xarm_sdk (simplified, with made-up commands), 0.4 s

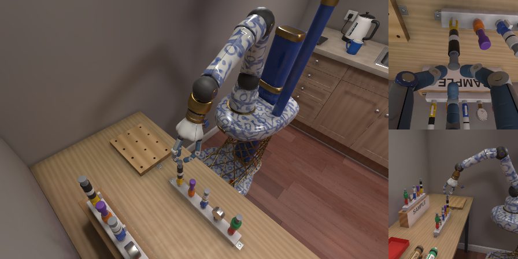R 587 185 1017, 38 9 -92, 26 95 20, 22, tips 0 -19 147, 17 10 147, -16 9 147. Base. Camera 833 536 1587, -45 -54 -71, -81 59 7
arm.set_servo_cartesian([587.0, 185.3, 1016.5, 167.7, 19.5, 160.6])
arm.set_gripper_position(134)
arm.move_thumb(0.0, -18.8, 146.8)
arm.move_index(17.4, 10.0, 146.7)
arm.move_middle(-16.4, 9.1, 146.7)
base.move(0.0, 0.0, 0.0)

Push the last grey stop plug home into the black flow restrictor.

arm.set_servo_cartesian([587.3, 185.3, 1014.1, 168.7, 19.3, 158.4])
arm.set_gripper_position(38)
arm.move_thumb(0.0, -10.9, 146.9)
arm.move_index(9.8, 5.5, 146.9)
arm.move_middle(-9.0, 5.5, 146.8)
base.move(-0.1, -0.2, 0.0)
